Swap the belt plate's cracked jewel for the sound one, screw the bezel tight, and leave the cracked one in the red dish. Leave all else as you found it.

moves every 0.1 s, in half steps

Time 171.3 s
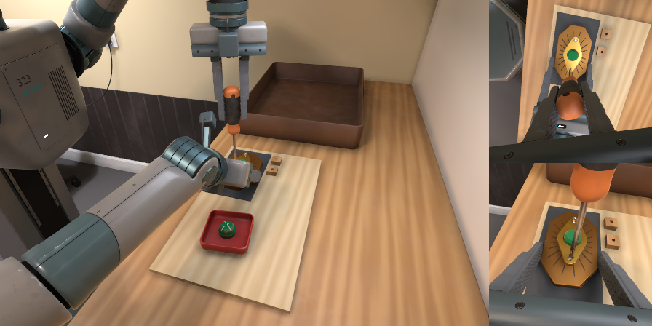C536 R495608391523563574595500470088e427569275 L494569387500600500600500504033e451482458

L496506502500584500500
L496506504498624500500
L495504506498640502500
L495504506498646502500
L495504506498646500500
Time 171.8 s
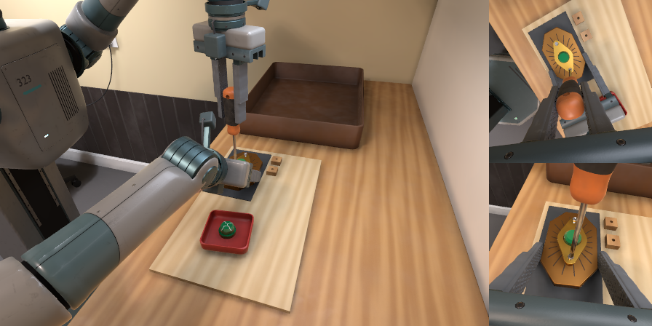C536 R495608391523563574595500470088e427569274 L493569387500600501574500433032e458488463

L497504506498646500500e540548524
L497504508498646502500
L499504508498648502500
L499504508498648500500
L499504506500648500500
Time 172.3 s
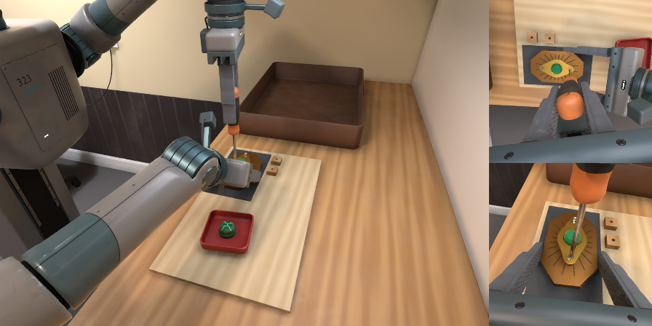C536 R495608391523563574595500470088e427569274 L493569388500600500479501402032e465497468

L501504506500646500500e529548511
L504504504500646502500
L504504504498646502500
L504504504498648502500
L504504504498648502500e522544506
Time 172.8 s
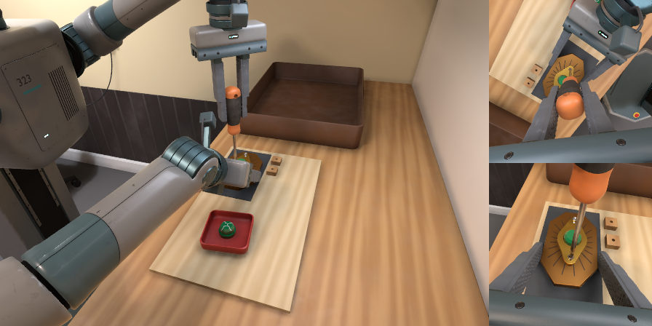C536 R495608391523563574595500470088e427569274 L494569388500600501405500469032e470506470

L504504502498648500500
L504504502498646500500
L502504500498646500500
L502504500500646500500
L502504498500648500500
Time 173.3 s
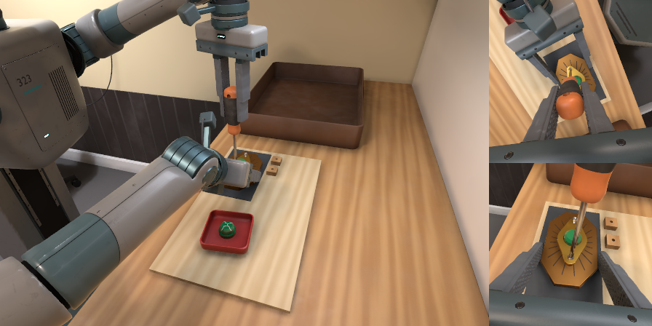C536 R495608391523563574595500470088e427569274 L495569388500600500425500566032e473513470

L502504498500648500500e513536491
L500504498500648502500
L500504498498640502500
L500504500498600502500
L500504500498556500500
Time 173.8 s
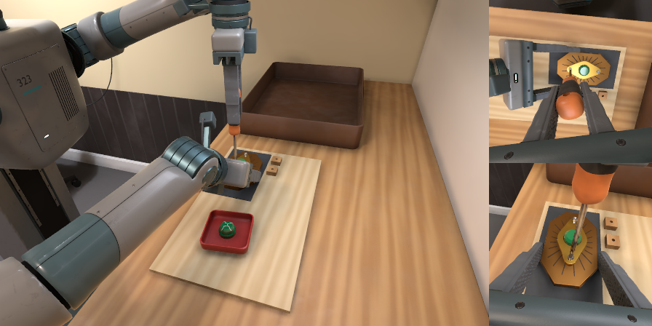C536 R495608391523563574595500470088e427569274 L495569388500600500514500599032e475519468

hold
hold
hold
hold
L498496502
L498488502500494500500
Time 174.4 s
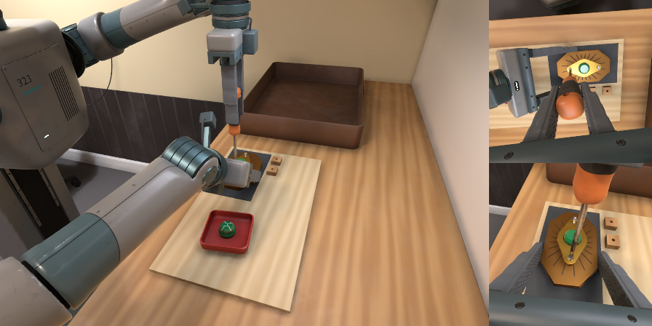C536 R495608391523563574595500470088e427569274 L495569387500600501523499597033e475519468

L500488504500454500500
L499488506498410500500e494478503
L497494508498376500500e491472507
L497496508500362500500
L495498506500356500500
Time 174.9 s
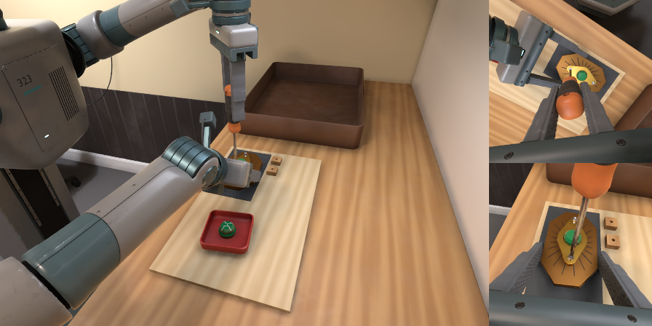C536 R495608391523563574596500470088e427569274 L495568388500600500454499589033e474515469

L495496506500356500500
L495496506500356500500
L493496505498356500500
L494498503500356498500e484466501
L494498501500354500500
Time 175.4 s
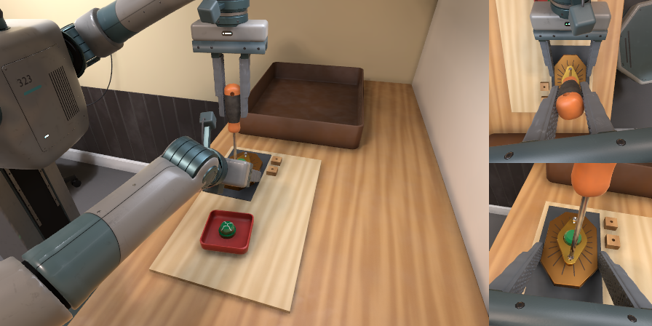C536 R495608391523563574596500470088e427569274 L494568389500600500400500505033e471509470

L494498499500354500500
L494498499500356500500
L494498499500356500500e479460490
L494496499500356498500
L496496500500354498500
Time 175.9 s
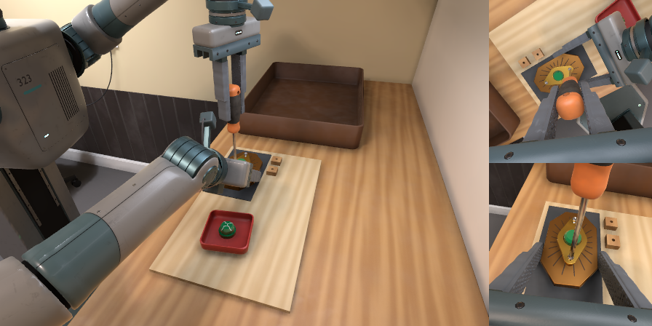C536 R495608391523563574596500470088e427569274 L493568388500600500446500416033e467500469

L496496500500356498500
L498498498500356500500
L498498498500356500500
L500498498500354500500e468460473
L500496498500354500500
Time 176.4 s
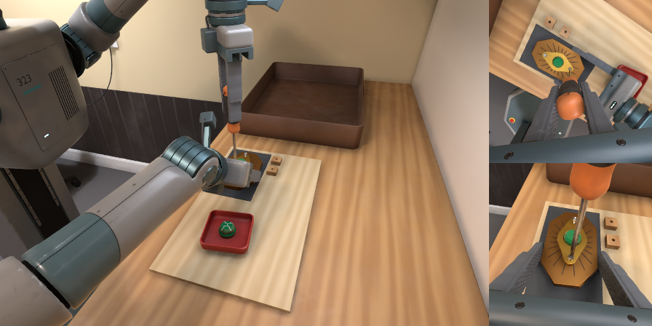C536 R495608391523563574596500470088e427569274 L493568387500600500546500411033e461492466

L500496498500356500500
L502496500500356498500
L502498500500356498500
L502500500500362498500
L502506502500402500500
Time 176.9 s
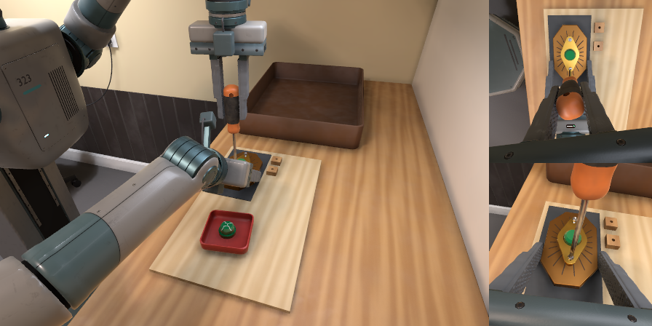C536 R495608391523563574596500470088e427569274 L494568387500600500600500492033e453483460

L502512502500454500500
L500510504500526500500
L496508504500584500500
L496506504498624500500
L495504506498640500500
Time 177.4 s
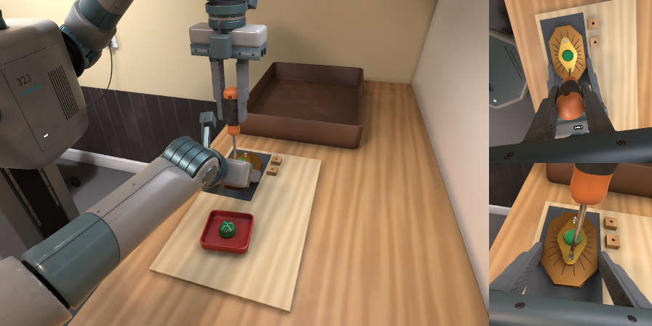C536 R495608391523563574595500470088e427569275 L494569387500600501591500459032e455485461

L495504506498646500500e542546528
L495504506500646500500
L497504506500646500500
L497504506500648502500
L499504508498648502500
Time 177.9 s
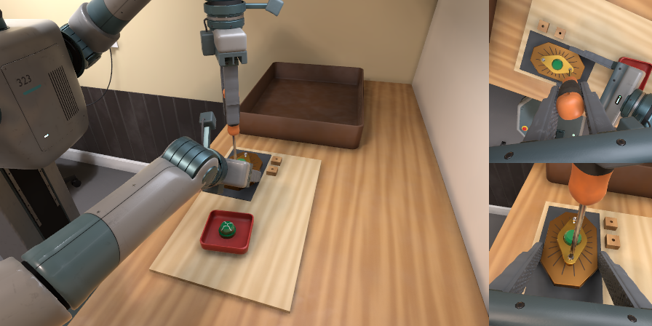C536 R495608391523563574595500470088e427569274 L493569387500600501510501401032e462493466

L499504508498648502500
L501504508498646502500e533550517
L501504506498646500500e529548511
L502504504500648500500
L504504504500648500500
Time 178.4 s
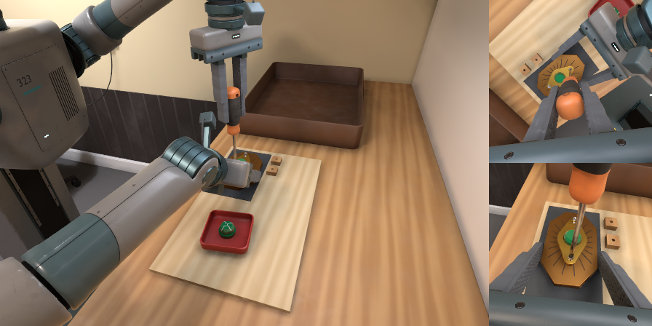C536 R495608391523563574595500470088e427569274 L493569388500600501419501441032e468502469

L504504504498648502500
L504504504498646502500e524546506
L504504502498646502500
L504504500498646500500
L504504500500648500500
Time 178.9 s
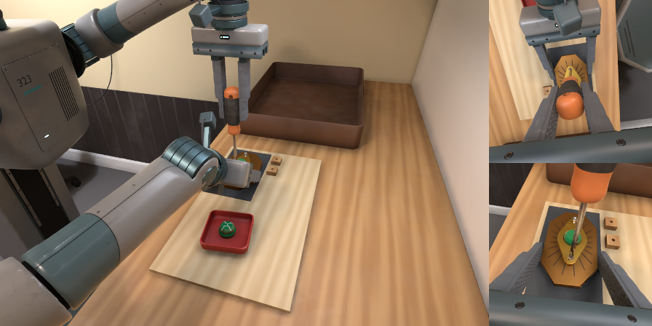C536 R495608391523563574595500470088e427569274 L494570388500600501408500540032e472510470

L502504500498648500500
L502504498498648500500e514534495
L502504498498646502500
L500504498500646500500
L498504498500640500500
